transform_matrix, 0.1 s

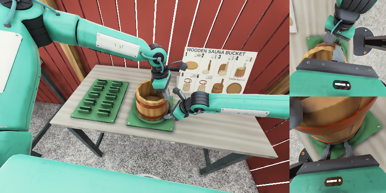R 504 -68 850, 22 48 -85, 90 -44 -2, 43. L 501 -39 987, -11 -33 -94, -97 23 3, 0. Base. Camera 129 11 1389, 66 10 -74, 15 -99 0
right matrix: 0.382 0.898 0.220 0.504 0.757 -0.441 0.482 -0.068 0.530 -0.018 -0.848 0.850; gripper: 0.043
left matrix: -0.208 -0.972 -0.107 0.501 -0.915 0.232 -0.331 -0.039 0.347 0.029 -0.938 0.987; gripper: 0.000
base: 0.000 0.000 0.000

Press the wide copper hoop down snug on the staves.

right matrix: 0.359 0.898 0.255 0.505 0.710 -0.440 0.550 -0.065 0.606 -0.016 -0.795 0.850; gripper: 0.044
left matrix: -0.206 -0.972 -0.112 0.501 -0.916 0.232 -0.327 -0.039 0.344 0.035 -0.938 0.981
